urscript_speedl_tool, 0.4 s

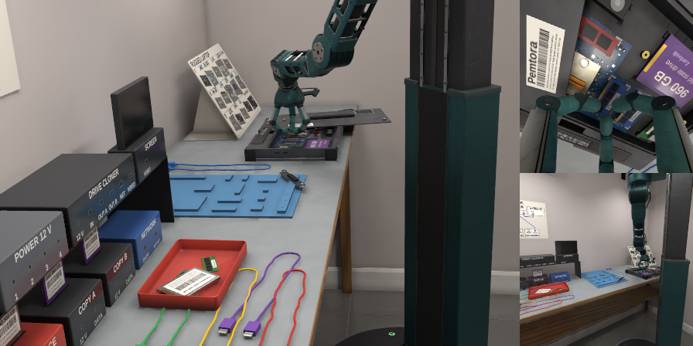R 63 562 2072, 0 100 0, -16 0 -99, 20, tips 0 -18 137, 16 9 137, -16 9 137. Base. Camera 602, -2 31 95, 100 6 0

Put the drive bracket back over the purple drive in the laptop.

speedl(in_tool([0.000, 0.002, -0.037, 0.00, 0.00, 0.00]), a=5)
rq_move(203)
set_thumb([0.000, -0.011, 0.000])
set_index([0.008, 0.007, -0.002])
set_middle([-0.009, 0.006, -0.001])
set_base([0.000, 0.000, 0.000])
